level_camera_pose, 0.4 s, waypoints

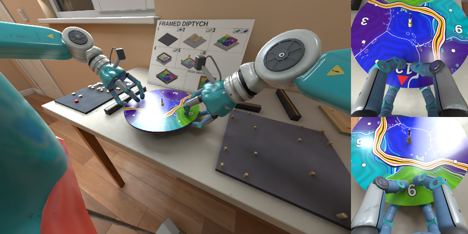R 39 201 266, -61 71 35, 78 49 38, 18, tips 0 -10 119, 16 0 123, 0 22 123, -21 0 122. L -128 201 342, 69 69 -24, 22 -51 -83, 19, tips 0 11 121, 16 0 124, 0 -21 123, -21 0 123. Base. Head 42 39. Camera 1107, 0 63 78, 100 0 0
R510550316439571535578549538018t500500500i500500500m500500500r500500500 L468550335569569476522449417019t500500500i500500500m500500500r500500500 B500500500 E500500

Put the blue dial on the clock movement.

R510550317440572534579548537003t500504499i482500491m500484493r514500493 L468551336568569476522450417004t500494497i480500489m501518492r516500493 E499500
